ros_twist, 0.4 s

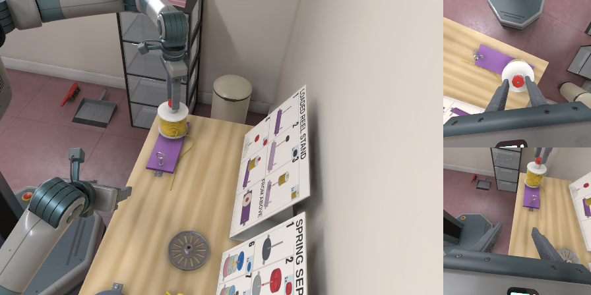R 469 -213 942, 12 66 -74, 98 -18 0, 81. L 602 133 954, -1 0 -100, -35 94 0, 44. Base. Camera 667 -726 1668, 9 68 -73, 99 -2 10

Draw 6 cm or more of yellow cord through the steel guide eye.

right_twist: {linear: {x: 0.000, y: 0.000, z: 0.000}, angular: {x: 0.00, y: 0.00, z: 0.00}}
right_gripper: {position: 0.081}
left_twist: {linear: {x: 0.012, y: -0.168, z: 0.006}, angular: {x: 0.00, y: 0.00, z: 0.65}}
left_gripper: {position: 0.044}
cmd_vel: {linear: {x: 0.000, y: 0.000}, angular: {z: 0.000}}
